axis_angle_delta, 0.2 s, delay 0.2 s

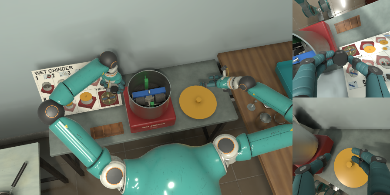R 483 -302 214, 55 47 -69, 36 -88 -31, 51, tips 0 -35 145, 12 34 147, -12 34 147. L 491 177 282, -1 0 -100, 35 94 0, 30, tips 0 23 144, 12 -24 146, -12 -24 146. Base. Camera -155 161 1402, 45 -10 -89, -19 -98 1

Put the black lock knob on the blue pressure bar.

right position: -2.1 -1.2 -4.7; rotation: -0.47 -0.20 0.86 17.3; gripper: 5.1; thumb: 0.0 0.0 0.0; index: 0.0 0.0 0.0; middle: 0.0 0.0 0.0
left position: -0.7 -9.1 2.7; rotation: 0.02 -0.01 1.00 7.0; gripper: 1.5; thumb: 0.0 -3.0 -1.5; index: 0.0 2.6 -1.0; middle: 0.0 2.5 -1.0
base: 0.0 0.0 0.0
